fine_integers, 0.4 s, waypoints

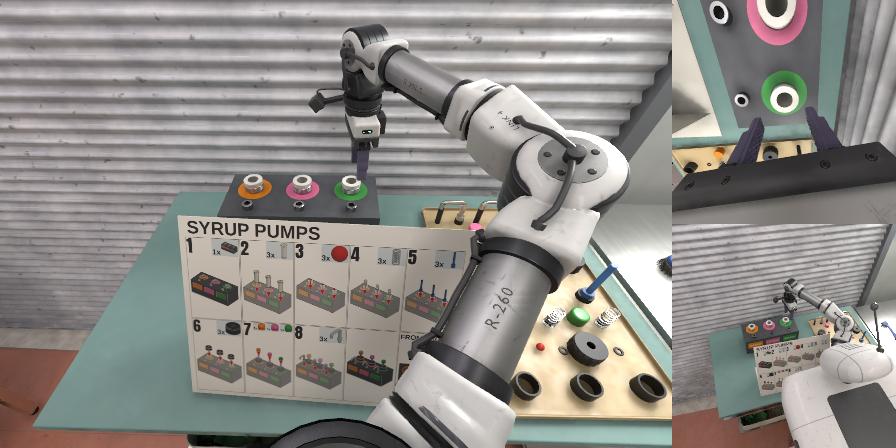R 818 -35 198, 0 0 -100, 99 14 0, 56. Base. Camera 252 2 566, 72 1 -69, 2 -100 0
81833,-3475,19754,20523,23708,-11,5637,0,0,0

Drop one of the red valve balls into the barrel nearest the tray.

79291,-17336,15928,20552,23697,-26,3037,-4,-11,2
